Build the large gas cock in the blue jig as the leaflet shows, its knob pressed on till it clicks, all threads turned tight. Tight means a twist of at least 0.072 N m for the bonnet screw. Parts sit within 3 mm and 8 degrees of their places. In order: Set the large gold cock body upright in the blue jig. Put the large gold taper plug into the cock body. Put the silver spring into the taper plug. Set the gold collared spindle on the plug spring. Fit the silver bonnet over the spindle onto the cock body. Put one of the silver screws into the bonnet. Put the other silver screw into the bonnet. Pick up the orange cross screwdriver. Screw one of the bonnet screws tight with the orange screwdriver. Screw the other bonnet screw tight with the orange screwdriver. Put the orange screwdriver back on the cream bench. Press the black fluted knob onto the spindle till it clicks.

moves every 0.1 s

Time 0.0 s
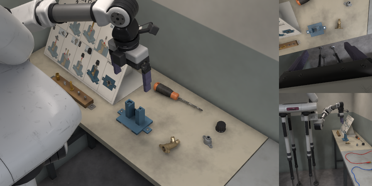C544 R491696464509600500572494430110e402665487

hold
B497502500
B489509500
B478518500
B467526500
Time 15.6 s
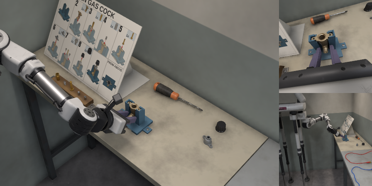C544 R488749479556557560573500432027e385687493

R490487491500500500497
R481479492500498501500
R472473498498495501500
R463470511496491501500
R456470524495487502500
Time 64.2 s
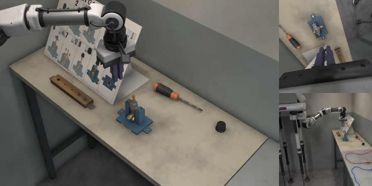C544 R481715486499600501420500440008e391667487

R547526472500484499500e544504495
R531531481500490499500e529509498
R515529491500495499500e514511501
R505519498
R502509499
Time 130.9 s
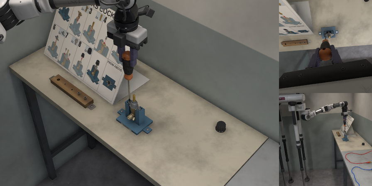C544 R487696485500600501587500451031e398655491

R500500500499440500500
R500500500500440500500e500488497
R501500500500439500500
R501500500500439500500e499488497
R501500500499439500500
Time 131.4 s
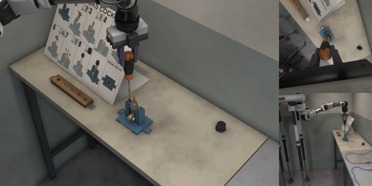C544 R487696485500600500583500555031e397650490

R501500500499439500500e498486496
R501500500499439500500
R500500500500440500500e498487496
R500500501500440500500e498494498
R500500501499439499500
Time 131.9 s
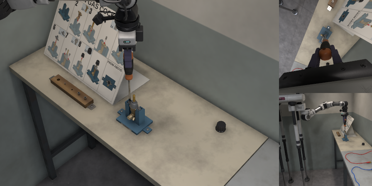C544 R487696485500600500489500599031e397644488

R500500501499439500500
R501500500500439500500e499502501
R500500500500439500500
R500500501500440500500
R499500501499440500500e498502501
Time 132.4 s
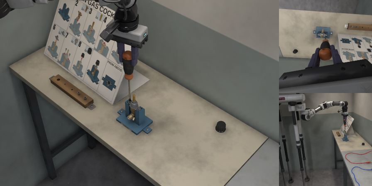C544 R487696485501600500406501535031e396643488

R499500501500439500500
R499500500500443500500e498499500
R500502500500464500500e500505502
R500504500500490500500
R500504500500522500500
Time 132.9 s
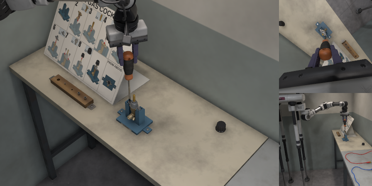C544 R487696485501600500403501476031e396645489

R500503500501546500500
R501503500501559500500e502512503
R501503500500562500500e502508502
R501503500500562500500
R501503500500562500500e501512503
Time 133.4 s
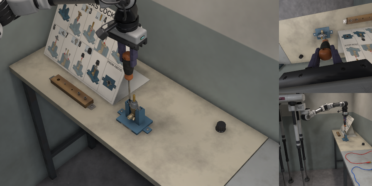C544 R487696485501600500430501571031e397650490

R501503500500562499500
R501503499500562499500e503510502
R501503499500562500500
R501503499500562500500e501511502
R500503499500562499500
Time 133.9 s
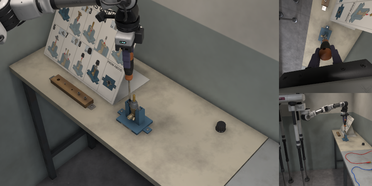C544 R487696485500600500532500595031e398656491

R500503499500562499500e501510502
R500503499500562500500e498499500
R500503499500562500500e498493499
R500503499499562500500
R500503500499562500500e502506501
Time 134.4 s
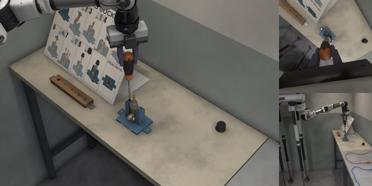C544 R487696485500600501597500526031e398656491

R500503500499562500500e500505501
R499503499500562500500e496496500
R499503499500562500500e497497500
R500503500500562500500
R500503501500562501500e502508501
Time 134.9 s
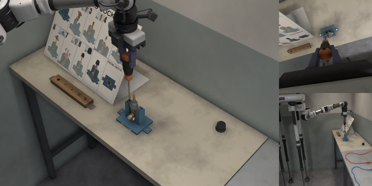C544 R486696485501600502558501419031e398657491

R500503501500558501500
R500503500500538500500
hold
R500503500
hold
R500502500
R500500500
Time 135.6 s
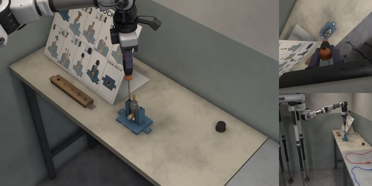C544 R486696485501600501518501402031e398659492

R500498500499497500500
R500498500499477500500e500493499
R500498500499454500500
R500499499500442500500e500489498
R501500499500440501500
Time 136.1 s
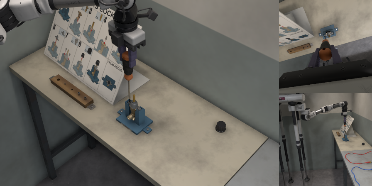C544 R486696485500600501574500433031e398656491

R501500500500439501500e500487497
R500500500499439500500
R500500500499439500500e498489498
R500500500500440500500
R501500500500440500500e499488497
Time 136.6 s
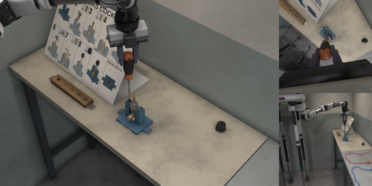C544 R487696485500600500593500536031e397651490

R501500500500439500500
R501499500499439500500e499487496
R501500500499439500500
R500500500499440500500e498484495
R500500501500440500500e498493498
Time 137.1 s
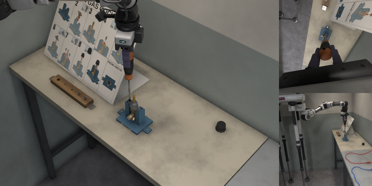C544 R487696485500600499511501599031e397644488

R500500501500439500500
R500500501499439500500
R500500501499439500500e499502501
R500500500500439500500
R500500500500440500500
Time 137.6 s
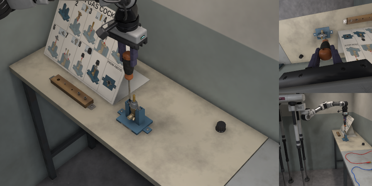C544 R487696485501600500416501554031e396644488

R499499500500440500500e498503501
R499500501500439500500
R499501501500443500500
R500502500500464500500e499502501
R500504500500490500500e500511504
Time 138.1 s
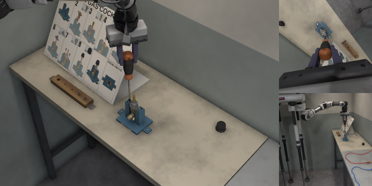C544 R487696485501600500404501472031e396644488

R500504500500522500500
R501503500500546500500
R501503500500559500500e502510503
R501503500500562500500e501505501
R501503500500562499500
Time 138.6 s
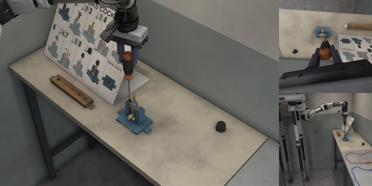C544 R487696485501600500416501555031e397649490

R501503499500562499500e502512503
R501503499500562500500
R501503499500562499500e504510502
R501503499500562499500
R500503499500562499500
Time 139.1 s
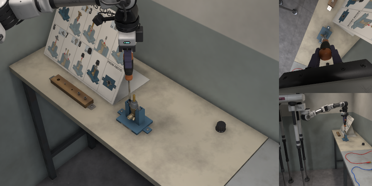C544 R487696485500600500511500599031e398655491

R501503499500562500500e502510502
R501503499500562500500
R500503499500562500500e501501500
R500503499499562500500e497494499
R499503500499561500500
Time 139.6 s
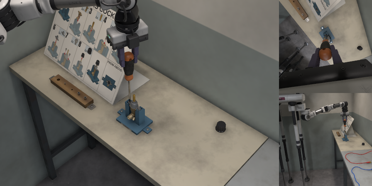C544 R487696485500600501593500536031e398656491

R499503499500562500500e501505501
R499503499500562500500
R500503500500562500500e498497500
R500503500499562500500e498492499
R500503500500562500500
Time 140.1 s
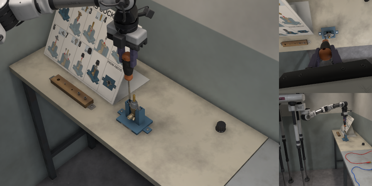C544 R486697485501600501574500433031e398656491

R500503500500562500500e499510502
R500503501500558501500
R500503501500537500500
R500503500500515500500
hold
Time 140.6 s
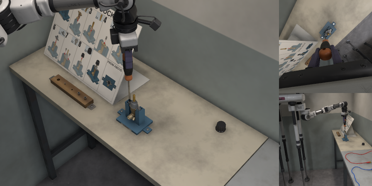C544 R486697485501600501518501402031e398659492

hold
R500500500500497500500e501495499
R500498500499490500500e500494499
R500498500499472500500
R500498499499455500500e499493499
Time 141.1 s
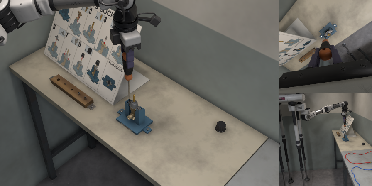C544 R486696485501600501545500411031e398658492

R500500499500446500500
R500500500500445501500e500490498
R501500500500445501500
R501499499499444500500e501488497
R501500499500444500500
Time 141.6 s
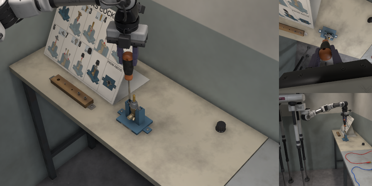C544 R487696485500600500599500490031e398653491

R500500500499447500500e499491498
R500502500500466500500
R500504500500491500500
R500504500500522500500
R500503500500545500500e500509502
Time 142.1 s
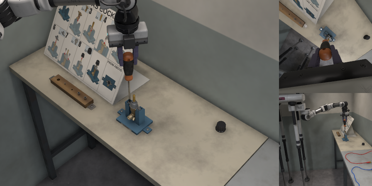C544 R487697485500600501600500508031e397652490

R500503500500557500500
R500503500500559500500e501509502
R499503500500560500500
R499503501500560500500e500509502
R499503501500560500500
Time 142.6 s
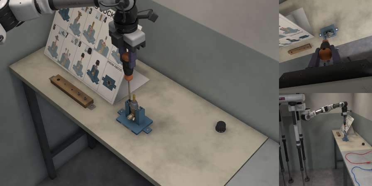C544 R486697485501600501557501418031e398656491

R500503501500556500500e501511502
R500503500500537501500
hold
hold
hold
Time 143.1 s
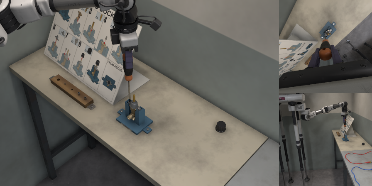C544 R486697485501600501519501402031e398659492

R500503500499497500500
R500502500499492500500
R500496500499493500500
R500488500499495500500e501490498
R499477501499491500500
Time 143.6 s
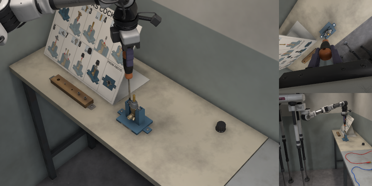C544 R486693485501600500530500405031e398657491

R498469501499482499500
R497466502498466498500e496480496
R498466504497453498500e495478495
R504470505496447498500e499479494
R511477505495446498500e505481493
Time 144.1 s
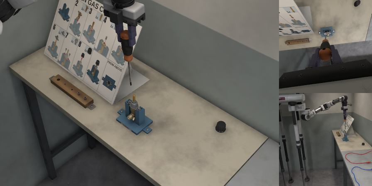C544 R487677487505600497586494449031e397647489

R518487505494445498500e510487494
R522495506493445499500e513491494
R524501507493446500500e515494494
R524505507493446500500e516496495
R525508507492445500500e515498496
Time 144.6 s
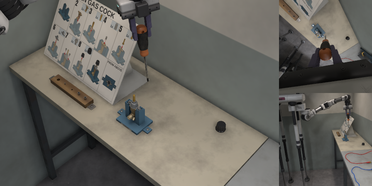C544 R499676490512599493589493545031e404642486

R524510507491445501500e515499496
R523511506490446502500e515500495
R523512506489446502500e516503496
R523513507489446502500e515504496
R522514507488446503500e515504496
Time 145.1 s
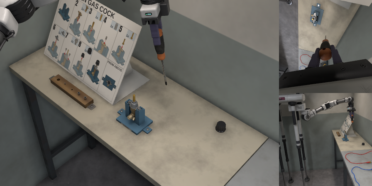C544 R511682493518598488512510599031e412643484

R521515508488446504500e516503495
R521515507487446504500e516506496
R522516507486447504500e516509496
R521517507485447505500e517508495
R520518508485447506500e517508494
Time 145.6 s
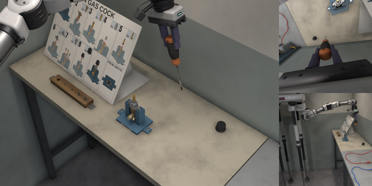C544 R522691497523596483426529560031e421646481

R520518507485448506500e517510494
R519519507484448506500e516512495
R519520507483448507500e517512493
R519523508482448508500e519516492
R519526507482449508500e520518492
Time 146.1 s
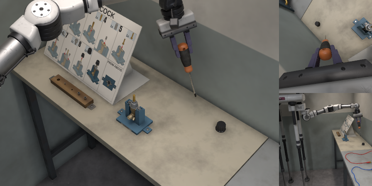C544 R532702501529593478408521466031e432653477

R516530506482452508500e516519493
R513533505484457507500
R507533503489470505500
R502529502494483503500
R499521501497492501500
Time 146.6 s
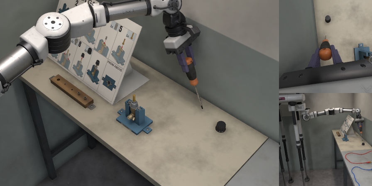C544 R537718503533591476440501420031e437663476

R499513501
R500505500
hold
hold
R494505504501501502500
R487510509503501504500
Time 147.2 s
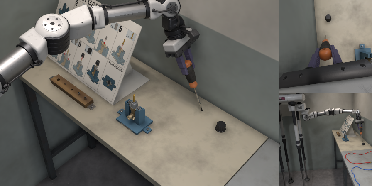C544 R536720503533591476441501419031e436664477

R479517515505500507500
R476522517506500509500e495498503
R476526517506500510500
R477529516507500510500
R478532515507500510500
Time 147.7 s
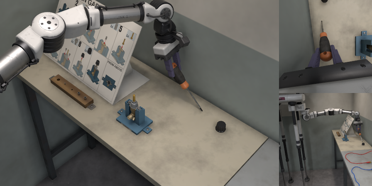C544 R525730511522596484441500419032e432665480

R480535514507500510500
R483536511507500510500
R486536509507500510500
R489535507507500510500e513513491
R491533505506500509500e515512490
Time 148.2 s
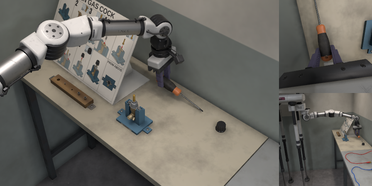C544 R517748517508600495441500419032e434672479

R494526503505501507500
R496520502504500506514
R498512501503500504500
hold
hold
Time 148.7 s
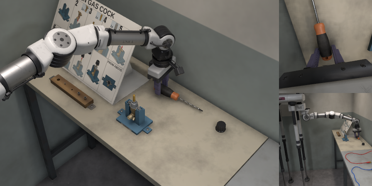C544 R515756518501600500441500419044e438676476

hold
hold
hold
hold
R500485500500502500504
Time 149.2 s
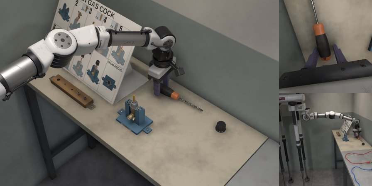C544 R515756518500600500441500419046e438676476

R501470500501507499500
R503461498502521496500
R505464494503535494500e481471511
R507469491505543494500
R508474489507546494500
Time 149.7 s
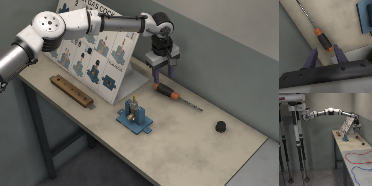C544 R517739516508600503412509453050e431663480

R509477488509547494500e482482508
R509479488510547495500e484484506
R510481486511547496500e486487504
R511482484512547496500e487490504
R512484484514546496500e488492504
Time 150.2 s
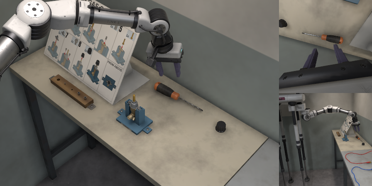C544 R522729509523597509409518538050e422656483

R512484483515546496500e489491503
R512487482517545497500e491492502
R513489480518545498500e494494501
R513492480520544499500e496497501
R513494479521544499500e497496500
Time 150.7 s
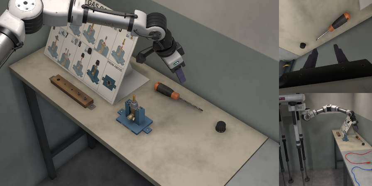C544 R528722500536592514460501592050e418652484

R514497479522543499500e498495499
R514500479523542499500e500497499
R514503478525541500500e502497498
R513505479526541500500e505496497
R513507480527540501500
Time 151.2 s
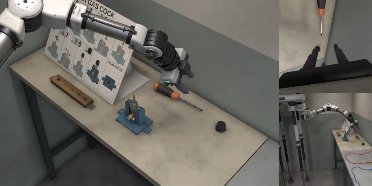C544 R536722488551584520540457581050e419650483

R512509481529539502500
R512511481530538502500
R512512482530537502500e511496493
R511514484531536503500e511502495
R511515484533535503500e511509497
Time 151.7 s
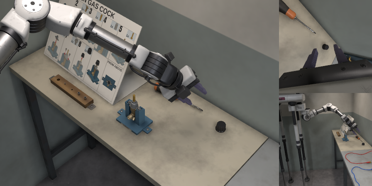C544 R543728478563574524575434506050e424650481

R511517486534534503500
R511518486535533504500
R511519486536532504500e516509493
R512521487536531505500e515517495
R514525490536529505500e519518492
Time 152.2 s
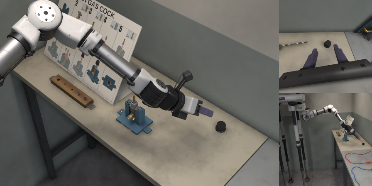C544 R549738471573563528559463428050e432655478

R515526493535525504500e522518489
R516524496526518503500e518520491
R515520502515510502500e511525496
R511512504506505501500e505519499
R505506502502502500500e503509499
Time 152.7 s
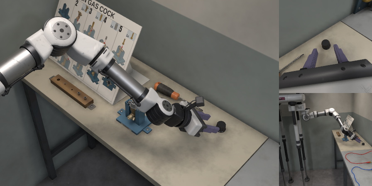C544 R556749470578556530536500407050e439665474

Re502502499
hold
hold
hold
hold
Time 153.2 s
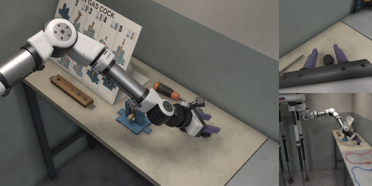C544 R557749470578555530535500406050e440666474

hold
R494490498
R486481495
R471480489
R459487483
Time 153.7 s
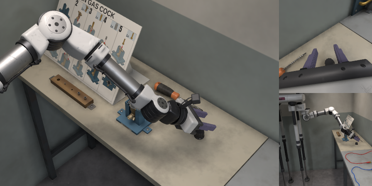C544 R551743468578555530535500407050e435660477

R458499483
R467509486500500501500
R487516494
R504517501
R508512503
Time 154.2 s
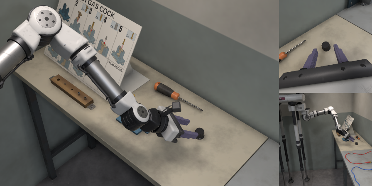C544 R538746463578556530536500407050e429661481

R504505502
R501501501
hold
hold
hold
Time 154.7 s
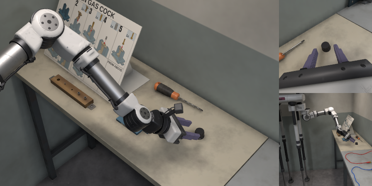C544 R540749463578556530535500406050e430662480

R509508503
R517516506499500500500
R518517507
R514511506
R507505503
